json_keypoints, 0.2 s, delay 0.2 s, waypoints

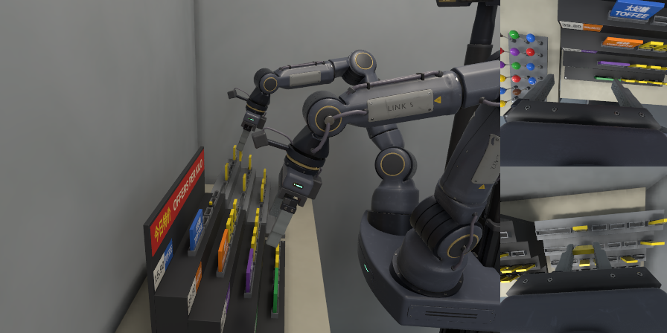R 547 -258 252, 35 -1 -94, -1 -100 0, 35. L 424 332 274, 34 0 -94, 0 -100 0, 107. Base. Camera 421 1008 620, 7 -94 -33, -100 -8 2
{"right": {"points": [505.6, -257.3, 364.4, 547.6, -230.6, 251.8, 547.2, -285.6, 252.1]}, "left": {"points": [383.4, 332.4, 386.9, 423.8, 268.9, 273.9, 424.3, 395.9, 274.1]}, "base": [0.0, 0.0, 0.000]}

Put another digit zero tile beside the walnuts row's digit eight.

{"right": {"points": [490.7, -207.2, 353.5, 531.8, -183.4, 240.8, 531.7, -230.5, 240.7]}, "left": {"points": [383.8, 332.2, 387.0, 424.1, 268.7, 274.0, 424.2, 395.6, 273.9]}, "base": [-0.1, -0.2, 0.000]}
